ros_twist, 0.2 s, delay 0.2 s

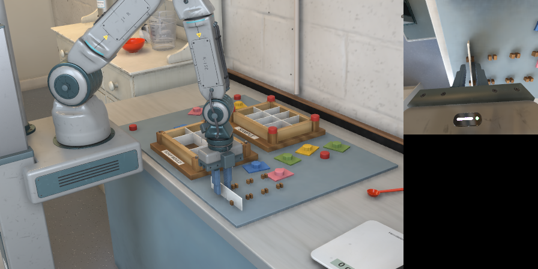R 336 -249 34, 0 0 -100, 100 -1 0, 21. Base. Camera -344 -1343 742, 46 80 -39, 85 -52 -5

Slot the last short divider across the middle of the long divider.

twist: {linear: {x: 0.001, y: -0.001, z: 0.024}, angular: {x: 0.00, y: 0.00, z: 0.00}}
gripper: {position: 0.000}
cmd_vel: {linear: {x: 0.000, y: 0.000}, angular: {z: 0.00}}
